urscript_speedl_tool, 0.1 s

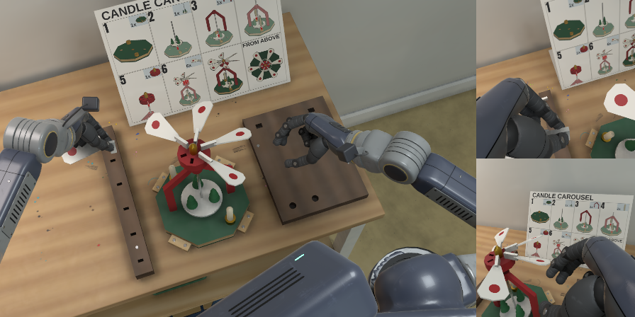R 84 1041 523, -67 74 -12, -32 -14 94, 29, tips 15 25 124, 24 69 125, 6 69 125, -10 40 66, -21 39 59. L -266 1077 561, 48 88 -4, 35 -24 -91, 0, tips 15 -38 125, 17 -54 126, 6 -45 64, -10 -42 57, -22 -42 52. Base. Camera 1307, -1 90 44, 100 1 0

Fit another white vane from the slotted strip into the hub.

speedl(in_tool([0.000, 0.000, 0.000, 0.00, 0.00, 0.00]), a=5) # right
rq_move(176) # right
set_thumb([0.000, 0.000, 0.000]) # right
set_index([0.000, 0.000, 0.000]) # right
set_middle([0.000, 0.000, 0.000]) # right
set_ring([0.000, 0.000, 0.000]) # right
set_little([0.000, 0.000, 0.000]) # right
speedl(in_tool([0.173, 0.142, -0.015, -0.33, -0.29, -0.26]), a=5) # left
rq_move(255) # left
set_thumb([0.000, 0.000, 0.000]) # left
set_index([0.000, 0.000, 0.000]) # left
set_middle([0.000, 0.000, 0.000]) # left
set_ring([0.000, 0.000, 0.000]) # left
set_little([0.000, 0.000, 0.000]) # left
set_base([0.000, 0.000, 0.00])
